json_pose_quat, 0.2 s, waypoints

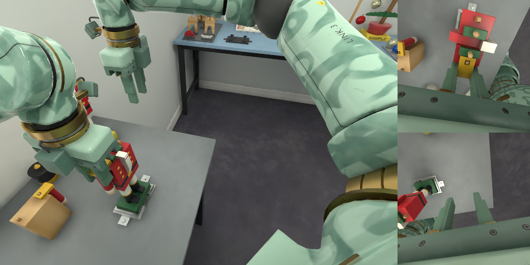R 588 -178 228, -1 1 -100, 61 -79 -2, 35. L 442 -20 193, 0 0 -100, -80 -59 0, 21. Base. Camera 184 -50 499, 54 -43 -72, -62 -78 0
{"right": {"position": [0.588, -0.178, 0.228], "rotation": [0.009, -0.947, -0.321, 0.004], "gripper": 0.035}, "left": {"position": [0.442, -0.020, 0.193], "rotation": [0.002, -0.893, 0.451, 0.000], "gripper": 0.021}, "base": [0.000, 0.000, 0.000]}

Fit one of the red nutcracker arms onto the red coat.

{"left": {"position": [0.443, -0.020, 0.192], "rotation": [0.006, -0.893, 0.451, -0.001], "gripper": 0.044}}
